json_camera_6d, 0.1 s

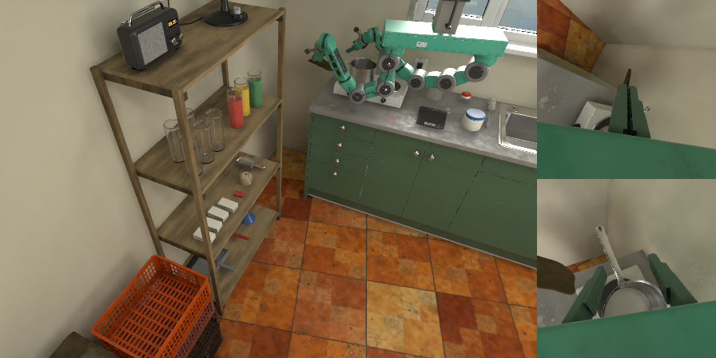R 543 -870 2397, -35 -4 94, 61 -77 19, 70. L 282 -760 2307, -19 10 98, 7 -99 12, 3. Base. Camera 2218, -1 -73 -69
{"right": {"position": [0.543, -0.870, 2.397], "rotation": [-0.713, -0.638, -0.292, 0.609, -0.769, 0.194], "gripper": 0.070}, "left": {"position": [0.282, -0.760, 2.307], "rotation": [-0.979, -0.091, -0.185, 0.070, -0.990, 0.120], "gripper": 0.003}, "base": [0.000, 0.000, 0.000]}

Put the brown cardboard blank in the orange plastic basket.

{"right": {"position": [0.543, -0.870, 2.397], "rotation": [-0.712, -0.638, -0.293, 0.609, -0.769, 0.194], "gripper": 0.070}, "left": {"position": [0.284, -0.756, 2.289], "rotation": [-0.964, -0.086, -0.251, 0.044, -0.985, 0.166], "gripper": 0.000}, "base": [0.000, 0.000, 0.000]}
